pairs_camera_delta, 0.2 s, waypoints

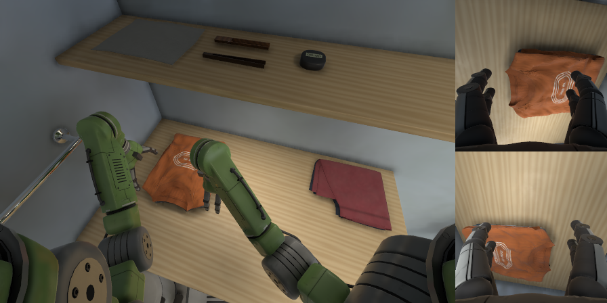R -32 129 669, 3 46 89, -26 86 -44, 126, tips 18 -74 147, 18 74 147, -18 74 146, -18 -74 146. L -316 62 709, 4 47 88, 25 -86 44, 126, tips 19 74 146, 18 -74 146, -18 -74 146, -18 74 146. Base. Head 0 54. Camera 797, 0 -58 -81

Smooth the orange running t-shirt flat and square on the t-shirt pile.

R: position x=+27 y=+13 z=-18 rotation rx=+0.9 ry=+0.4 rz=-0.3 thumb thumb_x=+0 thumb_y=+0 thumb_z=+0 index index_x=+0 index_y=+0 index_z=+0 middle middle_x=+0 middle_y=+0 middle_z=+0 ring ring_x=+0 ring_y=+0 ring_z=+0 | L: position x=-7 y=+6 z=-16 rotation rx=+0.7 ry=+0.2 rz=-0.1 thumb thumb_x=+0 thumb_y=+0 thumb_z=+0 index index_x=+0 index_y=+0 index_z=+0 ring ring_x=+0 ring_y=+0 ring_z=+0 | base forward=+0 left=+0 turn_left=+0.0
